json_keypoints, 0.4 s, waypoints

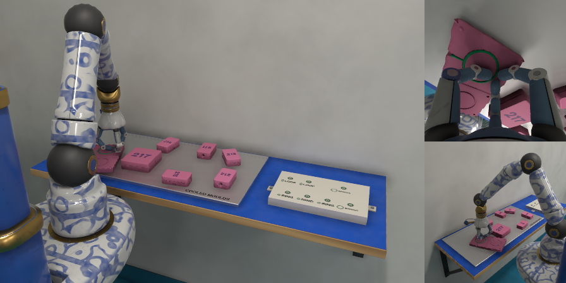R 439 160 15, -1 0 -100, 39 -92 0, 13, tips 0 -15 132, 12 7 132, -12 7 132. Base. Camera -583 -606 584, 85 33 -40, 36 -93 0
{"arm": {"points": [440.1, 159.9, 134.8, 432.5, 175.1, 14.9, 445.3, 145.0, 14.7], "thumb": [0.0, -15.0, 132.1], "index": [11.9, 7.1, 131.8], "middle": [-12.1, 7.3, 132.0]}, "base": [0.0, 0.0, 0.000]}

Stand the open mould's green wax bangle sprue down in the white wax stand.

{"arm": {"points": [440.1, 159.5, 134.0, 434.0, 170.9, 14.1, 443.7, 148.2, 14.0], "thumb": [0.0, -10.0, 132.7], "index": [8.9, 5.3, 132.4], "middle": [-8.8, 5.3, 132.5]}}
